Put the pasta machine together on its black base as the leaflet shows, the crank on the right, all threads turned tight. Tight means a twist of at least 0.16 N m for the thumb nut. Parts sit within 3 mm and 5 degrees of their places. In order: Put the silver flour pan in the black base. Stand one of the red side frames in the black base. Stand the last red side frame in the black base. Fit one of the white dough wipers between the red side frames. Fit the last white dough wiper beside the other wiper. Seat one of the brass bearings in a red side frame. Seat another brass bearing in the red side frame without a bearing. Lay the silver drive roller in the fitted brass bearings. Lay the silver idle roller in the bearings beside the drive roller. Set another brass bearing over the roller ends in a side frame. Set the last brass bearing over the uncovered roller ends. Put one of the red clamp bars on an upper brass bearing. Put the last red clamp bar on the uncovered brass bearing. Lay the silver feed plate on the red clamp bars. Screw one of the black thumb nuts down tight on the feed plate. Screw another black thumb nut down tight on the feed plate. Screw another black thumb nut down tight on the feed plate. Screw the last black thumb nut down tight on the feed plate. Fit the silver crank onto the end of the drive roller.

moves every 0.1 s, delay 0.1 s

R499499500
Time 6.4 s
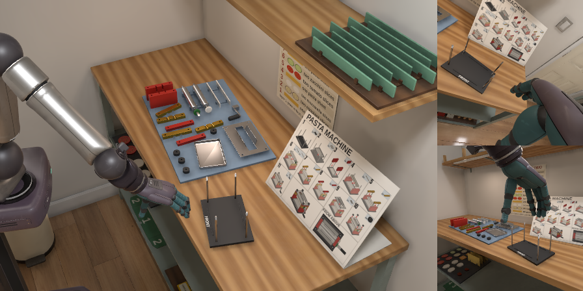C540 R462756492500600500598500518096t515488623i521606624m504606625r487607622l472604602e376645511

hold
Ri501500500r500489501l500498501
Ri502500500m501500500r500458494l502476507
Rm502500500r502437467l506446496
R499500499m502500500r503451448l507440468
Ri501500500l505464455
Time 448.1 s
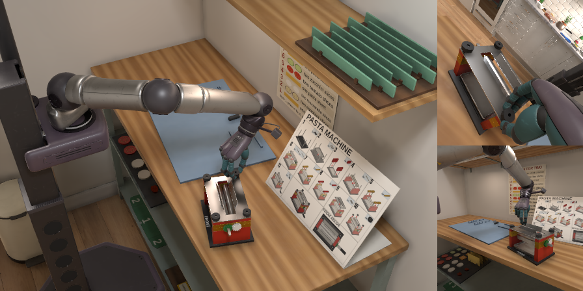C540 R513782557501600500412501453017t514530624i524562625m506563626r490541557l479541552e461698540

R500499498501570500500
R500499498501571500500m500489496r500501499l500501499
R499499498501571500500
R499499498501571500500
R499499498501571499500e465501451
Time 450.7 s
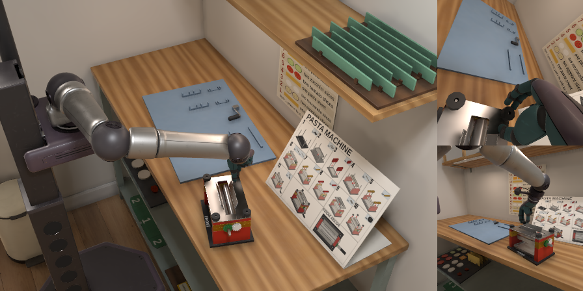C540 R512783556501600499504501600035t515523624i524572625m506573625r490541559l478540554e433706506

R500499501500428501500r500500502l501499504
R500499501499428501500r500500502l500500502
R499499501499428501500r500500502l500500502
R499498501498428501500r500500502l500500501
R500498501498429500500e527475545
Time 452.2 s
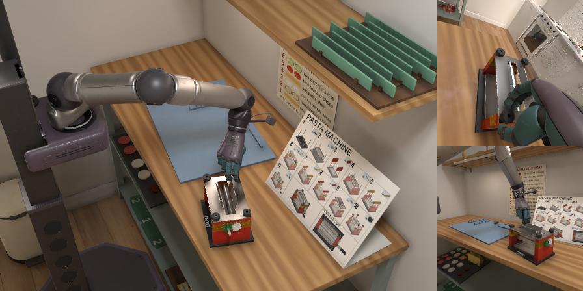C540 R512782557501600499470500405034t515522624i524571625m505571625r490540566l479539560e457686539

hold
hold
Rm502502501
R499500499500502500500t500512500i500488500m501490501
R500500499500503500500m501489500
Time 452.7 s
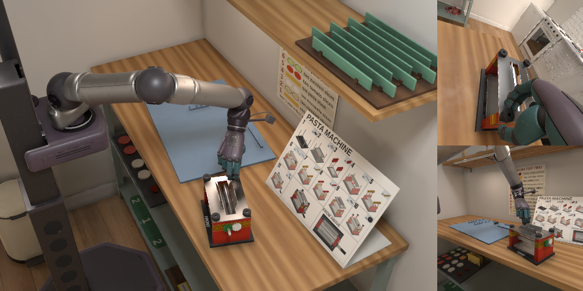C540 R513782557501600499471499404032t515523624i524571625m506569625r490540566l479539560e457686540

R499500499501507500500t500511500i500494500m500494500
R499499500501513500500t500502500
R499500500501526500500t501508497i499497498m499495497r500500499l500500499
R499500499500544500500t503515495i499493498m499491496r500500497l500500497
R499500499500559500500t503518494i499491498m500490496l501500497
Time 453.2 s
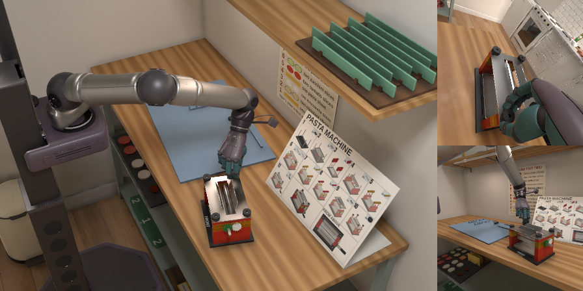C540 R513783557500600500447500415018t514529624i524562625m506563626r490540565l479539558e459690541

R499500499500568500500r500500497l501501497
R499500499500571500500m500490496r500500497l501501497
R499500499500572500500i498492497m499489496
R499500499500572500500r500500497l500500498
R499500499500572500500
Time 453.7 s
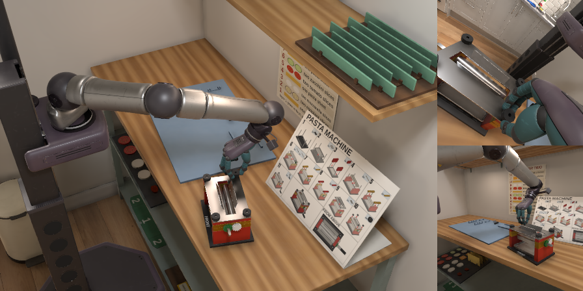C540 R513783557500600499400500497017t514530624i524561625m506563626r491540560l479540554e461701539

R499500499501572500500r500501497l500500498
R499500499501572500500e469509452
R499500499500572499500e458509443
R499500499500572499500r499501499l500501499e449510439
R499500499500572499500e442510440
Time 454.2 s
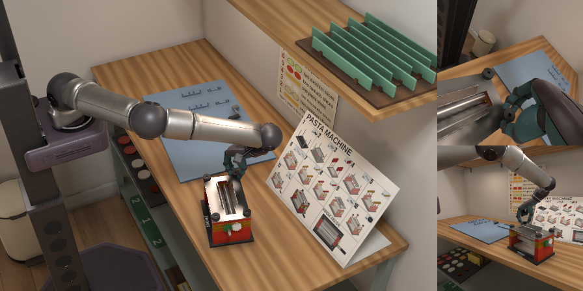C540 R512783557499600499445500583017t515531624i524562625m506563626r490541557l479540552e449704520

R499500499500573499500
R499500499500573499500i498491497r500501499l500501499
R499500499500573499500
R499500499501560498500
R499500499501538498500
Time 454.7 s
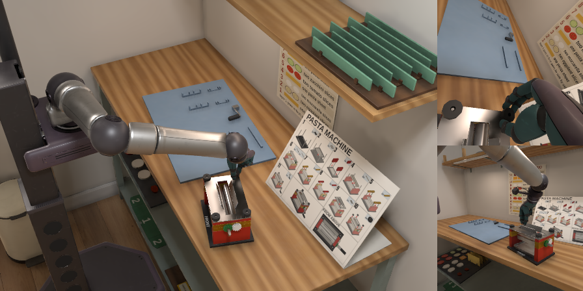C540 R512783557498600499533501594017t516531624i524562625m506563626r490542556l478542551e431700506

R499500498
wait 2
Rt499516495m500490496r500501500
Rt499512496i499493498m500493497
Rt500504499i500498499m500497499r499500500
R499499498499497499500t500499500i500501500m500501500r500499500
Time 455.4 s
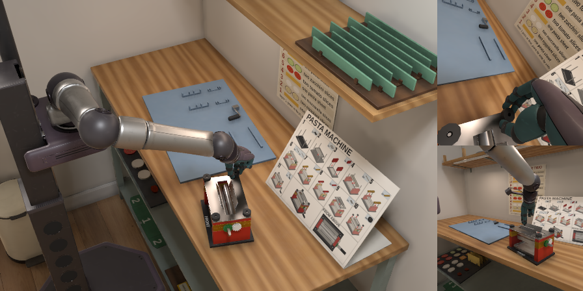C540 R512783557499600501554500584017t516530624i524562625m506563626r490543556l478542551e426694504

R499499498499491499500t500497500i500503500m500503500
R499499499499482499500t500495500i499504500m500504500
R499499499499467500500t499493500i499508499m500508499r500499504l500499504
R499500500499453500500i499507499l500499503
R500499500499442500500t499497500i499505500m500503500r500499507l501498505
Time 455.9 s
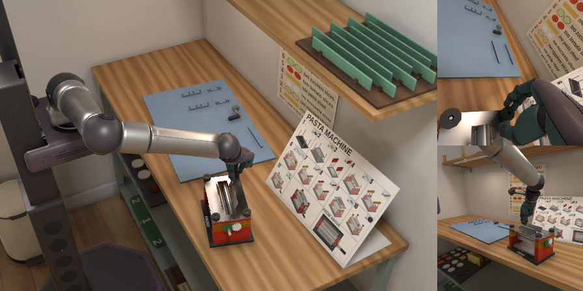C540 R512783556500600499525501597033t516523624i524571625m506572625r490541559l478541553e430701505

R500499501500438500500i500500501l500500503
R500499501500436500500r500500504l500500503
R499499501500436501500l500500502
R499499501499436501500r500500502
R499499501499436501500l500500501
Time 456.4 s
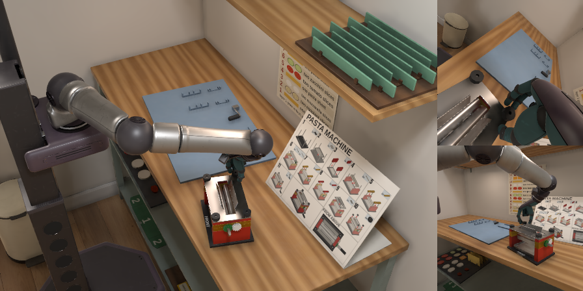C540 R513783556501600500440501580035t515522624i524572626m506572626r490541565l478540558e449709519

R499499502499436501500l500500501
R499499501499436501500
R500498502498436500500e523482539
R500498501498436500500l501499501e518471537
R499498501498435500500
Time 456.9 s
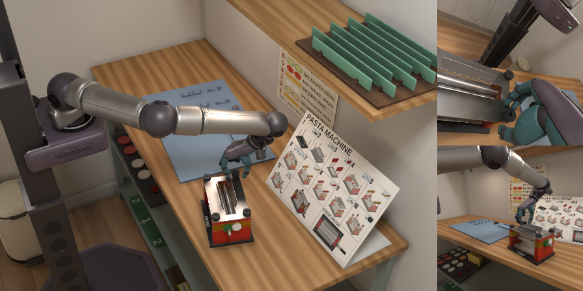C540 R513783557501600500400501502035t515522624i524572626m506572626r490540566l478540559e460705535

R499498501499436501500
R499499501499436501500
R499499501499436500500
R499499501499436500500
R498499501499440500500
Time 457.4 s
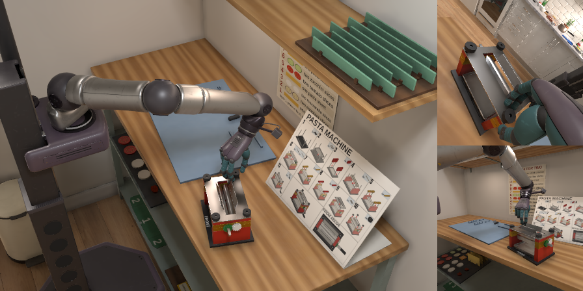C540 R513783557501600500438501422034t515522624i524571626m506572626r490540566l479539560e460693540

R498499501499457501500
hold
R500499500500492500500
Rm501500500
hold
